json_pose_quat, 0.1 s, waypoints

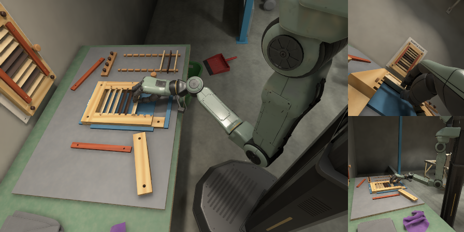R 580 106 56, 60 41 -68, 55 40 73, 1, tips 20 46 149, 31 66 150, 9 66 150, -13 51 67. Base. Camera 16 401 746, 44 -38 -81, -74 -66 -10
{"arm": {"position": [0.580, 0.106, 0.056], "rotation": [0.189, 0.422, 0.814, 0.352], "gripper": 0.001, "thumb": [0.020, 0.046, 0.149], "index": [0.031, 0.066, 0.150], "middle": [0.009, 0.066, 0.150], "ring": [-0.013, 0.051, 0.067]}, "base": [0.000, 0.000, 0.000]}

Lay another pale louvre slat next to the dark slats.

{"arm": {"position": [0.588, 0.113, 0.047], "rotation": [0.196, 0.419, 0.810, 0.361], "gripper": 0.000, "thumb": [0.021, 0.055, 0.146], "index": [0.030, 0.061, 0.148], "middle": [0.008, 0.061, 0.148]}}
